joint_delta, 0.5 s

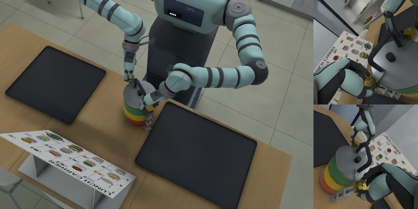R joints 117 62 -86 121 -136 83 -123, 523 -73 183, 1 0 -100, 98 20 1, 18, tips 12 24 104, 20 57 105, 5 54 105. L joints 99 53 -64 90 103 -73 38, 622 59 184, 0 0 -100, -72 69 0, 26, tips 16 -20 104, 19 -59 106, 5 -58 105. Torso joints 136. Base. Camera 1118 222 1125, -48 -13 -87, -40 91 8

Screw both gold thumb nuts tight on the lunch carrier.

R547432465473455657650484t504525490i498486495m500490495 L500500499503499500503480t498485496i500509498m500508498 B500500500
